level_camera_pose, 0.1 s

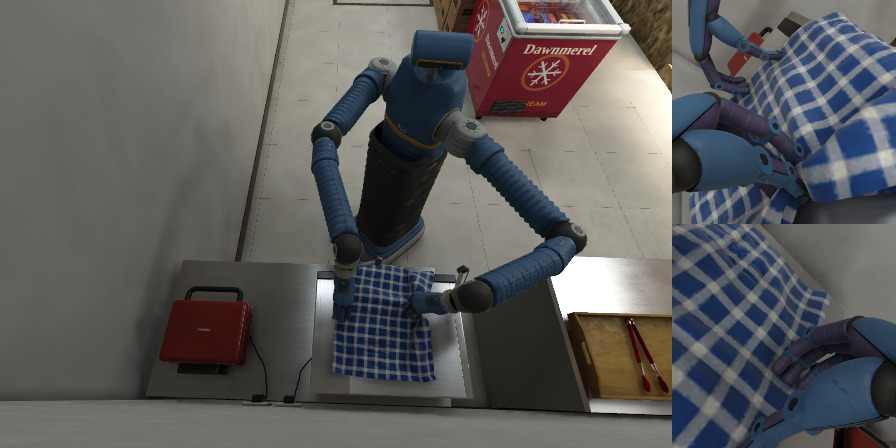R 34 1061 283, 0 100 2, -15 2 -99, 71, tips 15 -2 143, 23 84 142, 6 84 142, -10 85 138. L 265 1038 254, 0 100 -1, 100 0 -8, 0, tips 11 -37 144, 25 -46 143, 3 -50 146, -11 -43 138. Camera 2267, 0 88 48, 100 0 0
R508765321500600502485502401071t500500500i500500500m500500500r500500500 L566760314500600499600500492000t500500500i500500500m500500500r500500500

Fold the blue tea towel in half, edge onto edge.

R509766321500600502485502401071m499500500 Lt507467493i493517491m502517490r500502499
